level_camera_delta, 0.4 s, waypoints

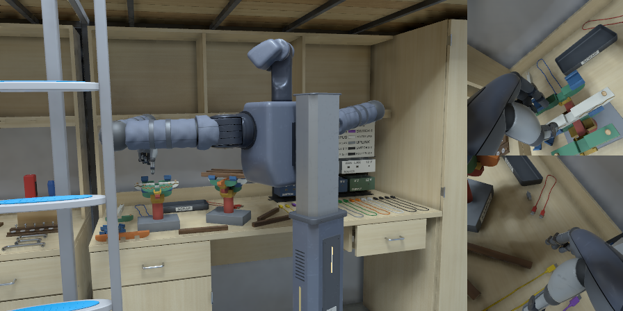R 236 322 1767, -6 96 -27, -77 12 63, 96, tips 15 -12 123, 21 106 124, 4 106 125, -13 107 122, -28 104 102. L -340 231 1553, 0 100 0, 24 0 -97, 16, tips 15 -25 125, 15 -69 126, 6 -43 74, -10 -40 66, -21 -39 59. Base. Camera 478, 0 11 99, 100 2 0

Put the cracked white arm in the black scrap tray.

R500500500t500500500 L499535500500500500501t500500500i500500500m500500500r500500500l500500500
